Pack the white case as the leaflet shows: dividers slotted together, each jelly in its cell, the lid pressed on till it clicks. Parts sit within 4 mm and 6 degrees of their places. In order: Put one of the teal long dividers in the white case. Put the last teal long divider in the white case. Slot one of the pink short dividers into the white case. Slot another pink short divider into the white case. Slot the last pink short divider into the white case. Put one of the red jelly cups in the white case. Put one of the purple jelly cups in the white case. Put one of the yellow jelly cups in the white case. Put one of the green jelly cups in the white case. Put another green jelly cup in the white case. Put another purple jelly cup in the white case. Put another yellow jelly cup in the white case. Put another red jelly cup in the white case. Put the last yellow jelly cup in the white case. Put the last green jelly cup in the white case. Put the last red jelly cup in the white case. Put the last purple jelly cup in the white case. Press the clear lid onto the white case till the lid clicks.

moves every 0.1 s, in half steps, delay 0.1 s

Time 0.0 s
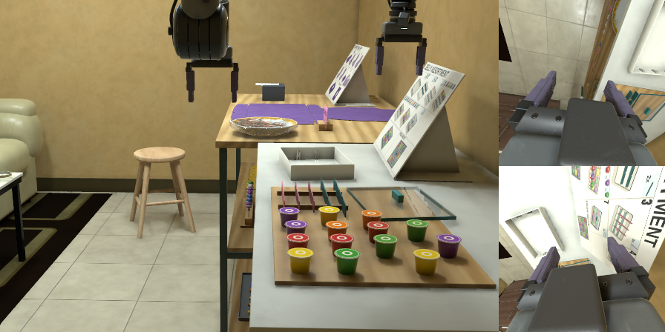C514 R600537642500600500600500497094e635437586 L480551612500600500600500497094e479508523

hold
R500494500 L500494500
R500484500e500484500 L500484500e500484500
R500476500e498474499 L500476500e500472500
R499478502e498476499 L499480502e500474500
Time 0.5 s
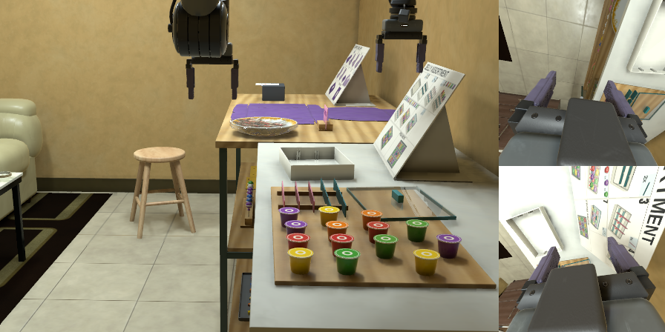C514 R600535642500600500600500497094e635435585 L480550612500600500600500497094e479506523

L500492500
hold
hold
hold
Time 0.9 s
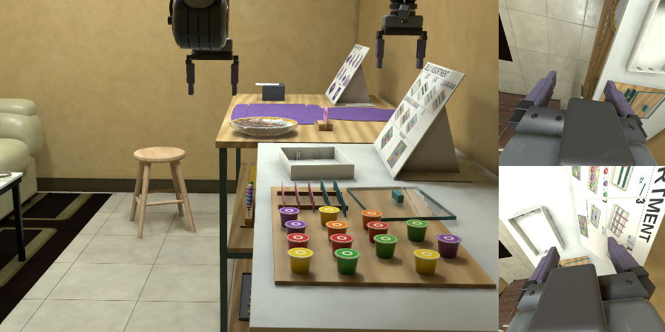C514 R600533642500600500600500497094e635432586 L480547613500600500600500497094e479503523

hold
B498503496
B495509489
B491515482
B488520476
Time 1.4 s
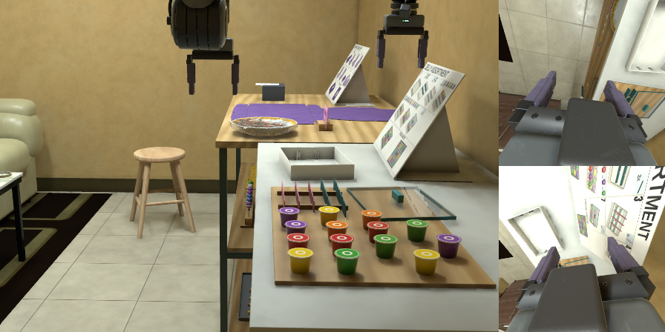C514 R601533640500600500600500495094e634432583 L480547613500600500600500495094e478503523

L499500497 B485525469
B482531463
B479536457
B477540451
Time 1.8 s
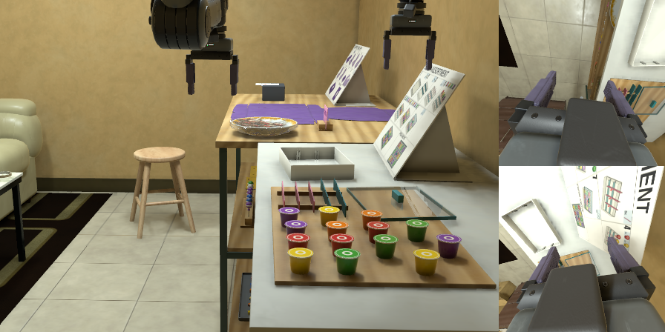C514 R602533628500600500599500486094e630432568 L480547612500600500599500486094e469503523

B475544446
B473548442
B472552437
B470556433
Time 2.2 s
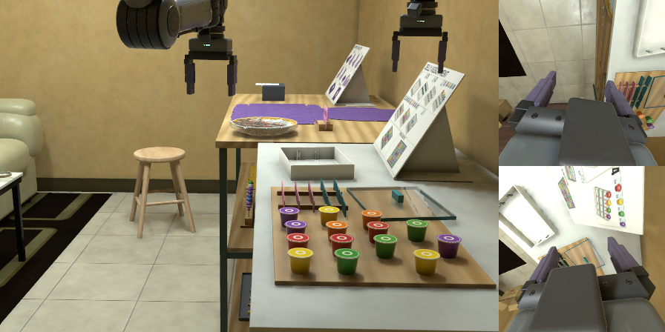C514 R602533607500600500595500470094e620432543 L479547611500600500595500470094e454503525

B469558431
B468559430
R500500500 B467561427
B467561426
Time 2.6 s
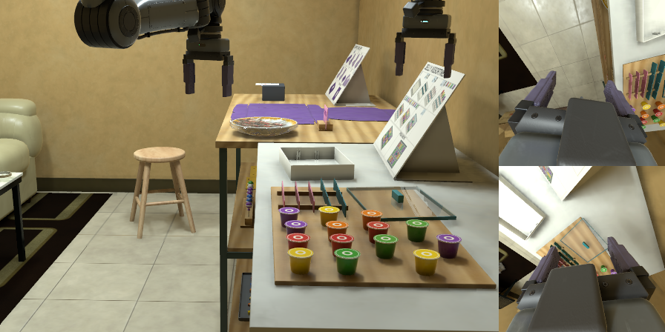C514 R597533579500600500587500450094e601432513 L477547610500600500587500450094e434503531

B467562426
B467562426
B468561427
B468559429
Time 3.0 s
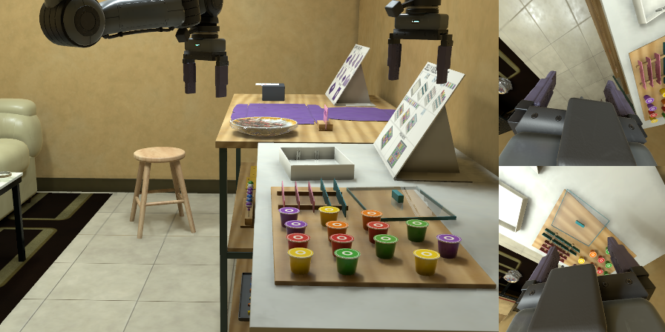C514 R585533552500600500573500431094e574432486 L475547609500600500573500431094e415503542

B469557431
B470555434
B471552437
B473549441
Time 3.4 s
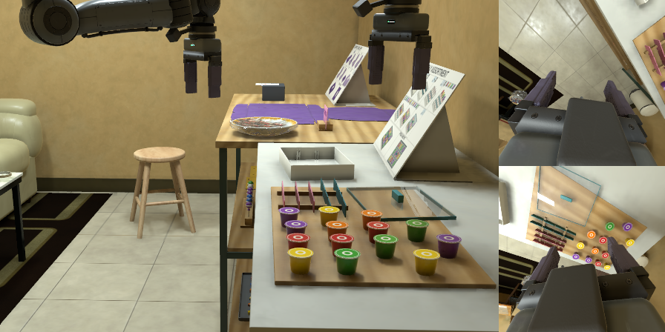C514 R568533529500600500556500417094e543432468 L474547609500600500556500417094e401503557

B475545446
B478540452
B480535457
B482530463
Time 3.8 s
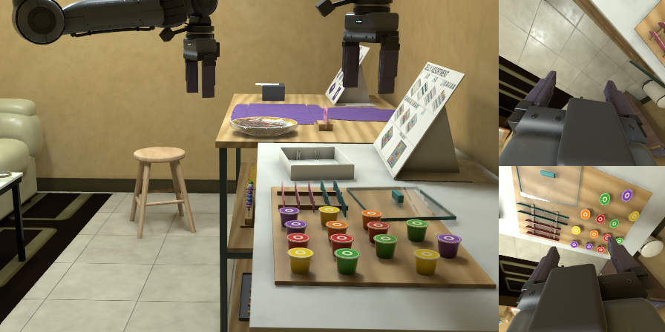C514 R554533516500600500543500410094e517432458 L472547609500600500543500410094e392503570

B485525469
B488520475
B491515482
B495509489
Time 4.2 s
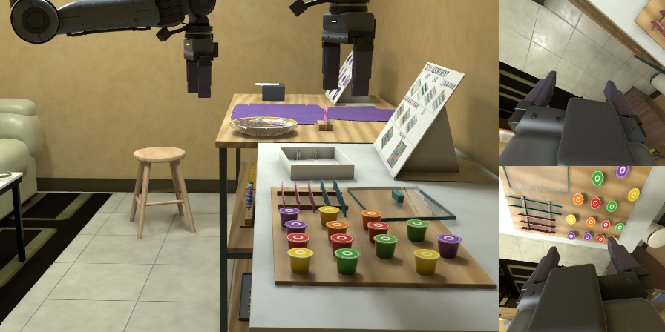C514 R541533507500600500532500405094e501432455 L471547610500600500532500405094e387503579

B498503495
B501501495
B504502489
B508504481
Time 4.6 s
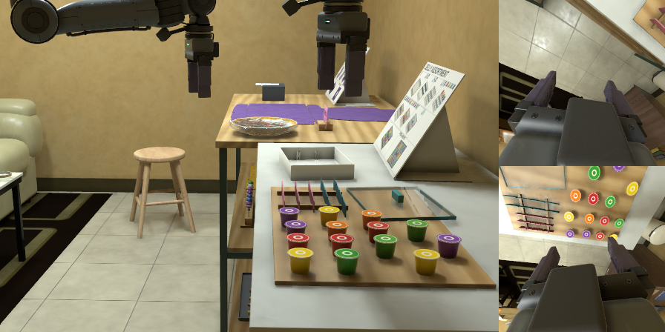C514 R539533505500600500529500404094e497432454 L472547609500600500529500404094e387503580

B511506473
B513507465
B515509457
B518510451
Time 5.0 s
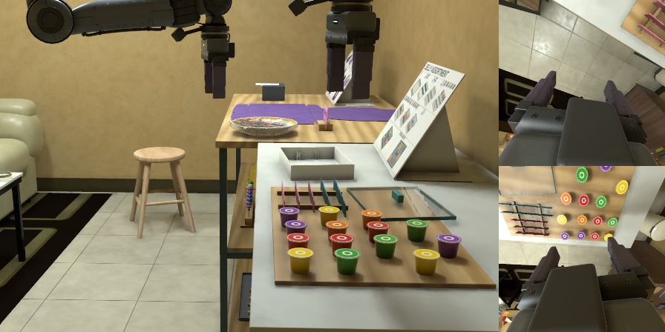C514 R542533497500600500522500402094e496432449 L483547606500600500522500402094e396503584

B521511445
B524512439
B525512434
B527513430
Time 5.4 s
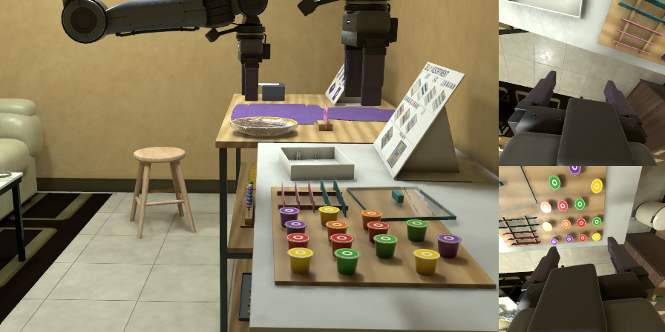C514 R544533477500600500505500400094e491432438 L505547595500600500505500400094e416503588

B528514427
B529514424
B530514421
B531515420
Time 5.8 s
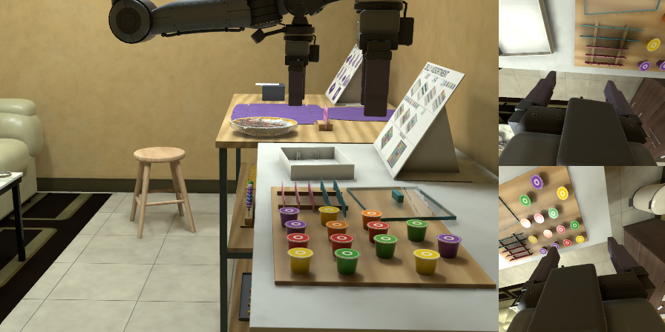C514 R543533452500600500482500402094e481432425 L531547575500600500482500402094e442503588

B531515420
B531515421
B530514421
B529514423
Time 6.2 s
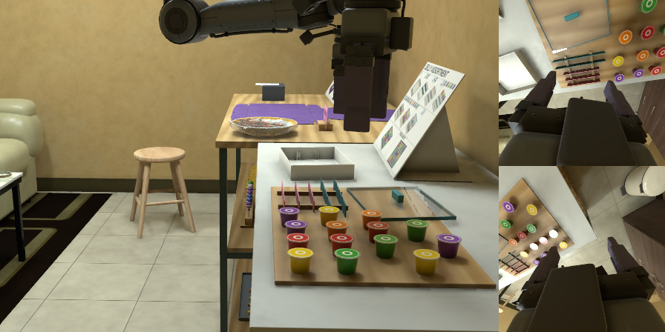C514 R535533428500600500461500408094e468432414 L551547550500600500461500408094e471503582

B529514426
B527513430
B525512435
B523512440
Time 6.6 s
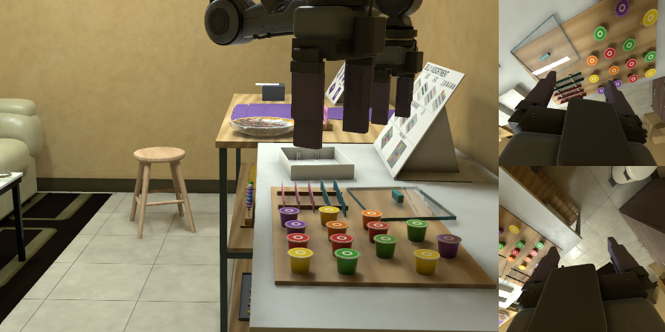C514 R520533402500600500438500421094e454432407 L567547516500600500438500421094e495503569

B521511445
B519509451
B516508457
B513507465
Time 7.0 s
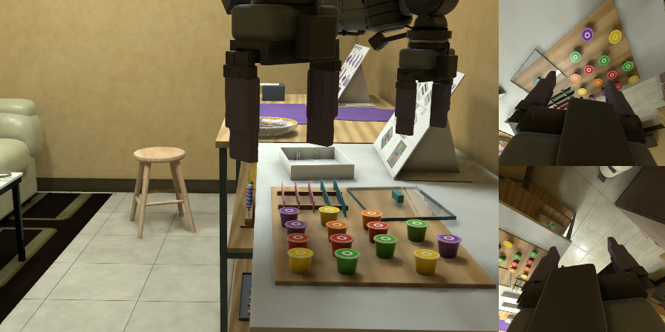C514 R507533387500600500426500433094e442432404 L573547491500600500425500433094e511503557

B510506472
B507504480
B504502488
hold
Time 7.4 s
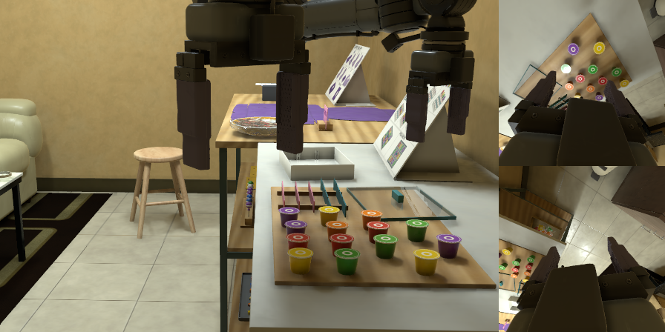C514 R498533380500600500420500440094e436432403 L574547478500600500420500440094e518503549

hold
hold
hold
hold
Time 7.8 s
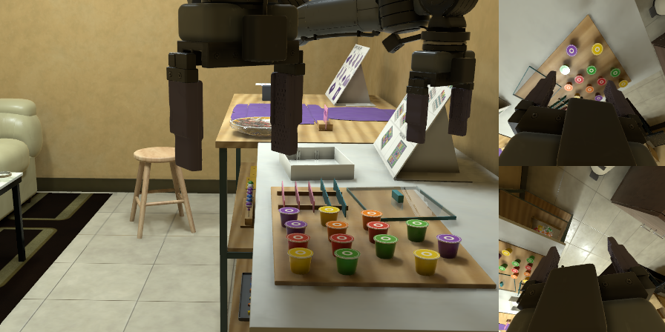C514 R498533380500600500419500441094e435432403 L574547477500600500419500441094e519503548

hold
Le492500493
hold
Le487500489
L499502504500500500460
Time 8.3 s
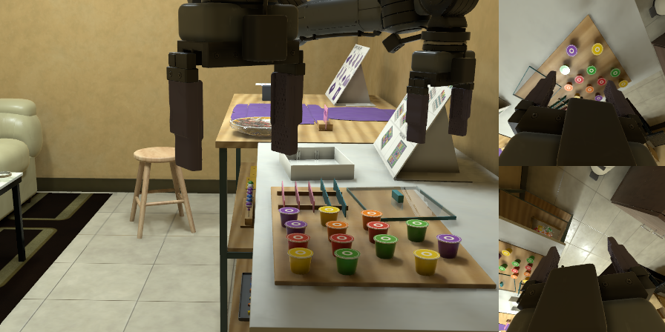C514 R497533380500600500419500441094e435432403 L574547477500600500419500441094e518503548

L493510523500506500460
L489520547500512500460e466504527
L481528570500516500460
L477534583500518500460
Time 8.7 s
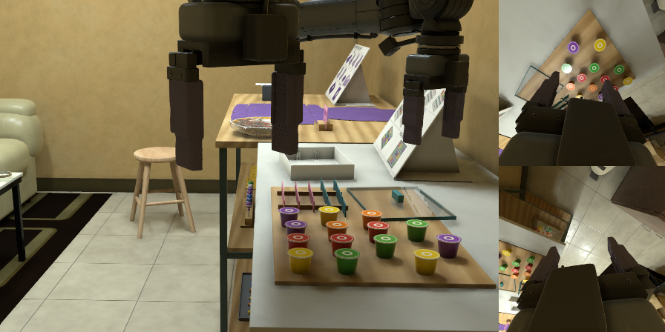C514 R498533380500600500419500441094e435432403 L572549483500600500417500445075e513504550

L476538591500518500460
L476538591500520500467
L477538589500520500500
L477538589500520500500
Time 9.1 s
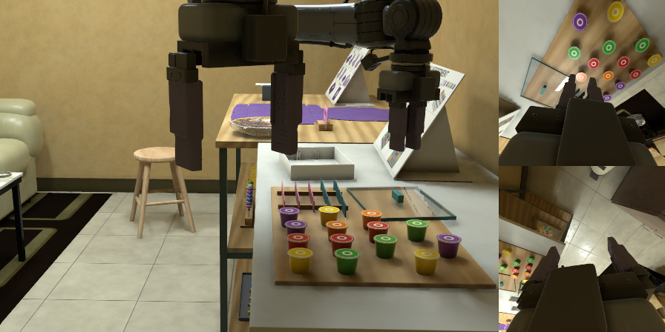C514 R497533380500600500419500441094e435432403 L567557502500600500409500458018e499503562

L476538591500520500500
L474536591500520500500
L475536589502520501500
L477538589502520501500
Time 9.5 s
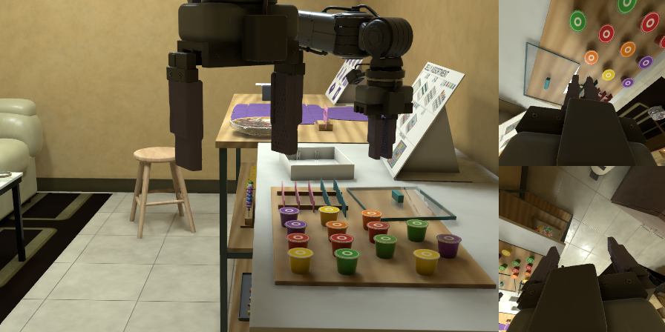C514 R498533380500600500419500441094e435432403 L561566522500600499404500472014e486499570

L477538589500520500500e472482535
L476538591501520498500e483480547
L478536592500520500500e486480550
L478534585500520500500e487480546
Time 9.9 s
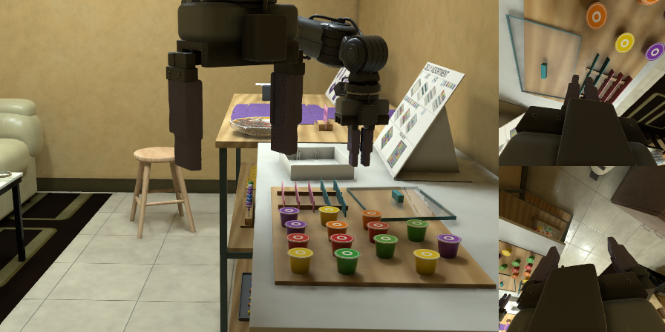C514 R498533380500600500419500441094e435432403 L556574542500600500401500488014e480495578

L483526564500514500500e491482539
L488520544500510500500
L495510522
L498502508
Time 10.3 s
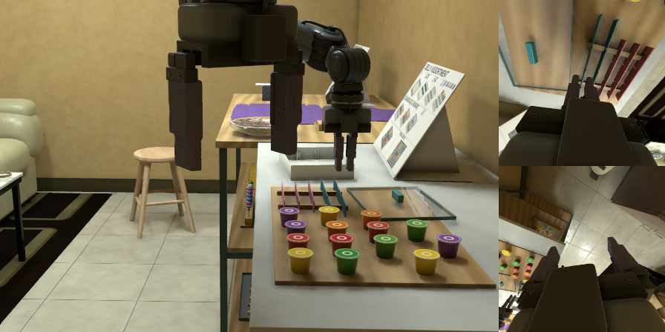C514 R497533380500600500419500441094e435432403 L552580557500600500400500500014e478491587

hold
hold
hold
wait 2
L497522501500502500500
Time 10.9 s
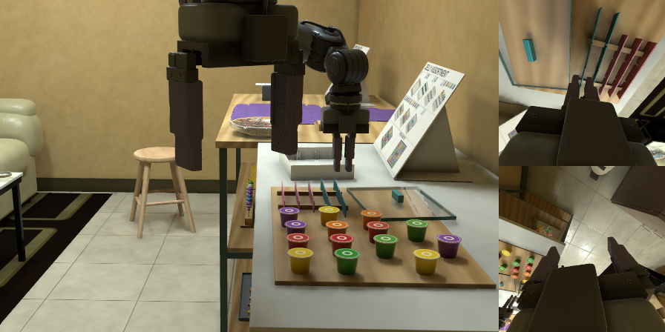C514 R498533380500600500419500441094e435432403 L551580558500600500400500500014e478491588

L492544504500506500500
L492550504500506500500
L495548503500504500500
L497540501
